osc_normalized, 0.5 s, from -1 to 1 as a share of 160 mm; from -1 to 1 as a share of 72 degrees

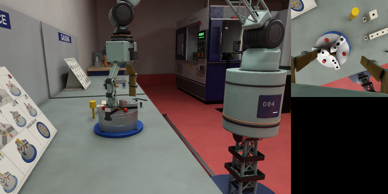R 165 -725 110, 0 -1 -100, -87 49 -1, 176. Camera 976 -757 307, -96 15 -22, 16 99 -1

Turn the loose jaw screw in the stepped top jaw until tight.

[0.011, -0.024, 0.002, 0.000, 0.000, -0.002, -1.00]
